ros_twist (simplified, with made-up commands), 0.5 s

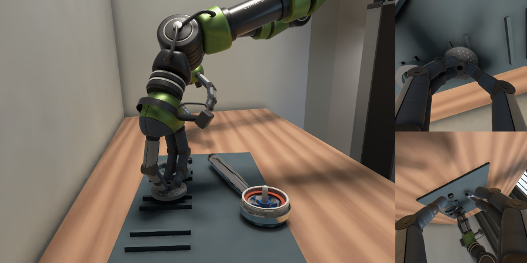R 531 -4 112, -10 63 -77, -88 31 36, 45, tips 0 -31 145, 12 31 147, -12 31 147. L 645 285 52, 0 0 -100, 62 78 0, 12, tips 0 15 145, 12 -14 147, -12 -13 147. Camera 671 728 268, -18 -94 -29, -98 19 -4

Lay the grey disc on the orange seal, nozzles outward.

right_twist: {linear: {x: 0.000, y: 0.000, z: 0.000}, angular: {x: 0.00, y: 0.00, z: 0.00}}
right_gripper: {position: 0.045}
right_thumb: {thumb_x: 0.000, thumb_y: 0.000, thumb_z: 0.000}
right_index: {index_x: 0.000, index_y: 0.000, index_z: 0.000}
right_middle: {middle_x: 0.000, middle_y: 0.000, middle_z: 0.000}
left_twist: {linear: {x: -0.136, y: 0.078, z: 0.062}, angular: {x: -0.01, y: 0.01, z: 1.43}}
left_gripper: {position: 0.000}
left_thumb: {thumb_x: 0.000, thumb_y: 0.000, thumb_z: 0.000}
left_index: {index_x: 0.000, index_y: 0.000, index_z: 0.000}
left_middle: {middle_x: 0.000, middle_y: 0.000, middle_z: 0.000}
